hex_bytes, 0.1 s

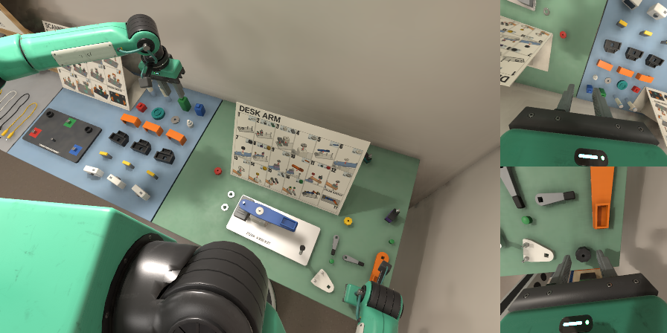R 214 928 -12, 0 100 1, 94 1 -35, 50. L -310 647 572, 0 100 0, -95 0 30, 37. Base. Camera 968, -10 90 42, 99 11 0

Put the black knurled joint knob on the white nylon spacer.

7F37FF82E8008008008A9800800800800800800AAF800800800
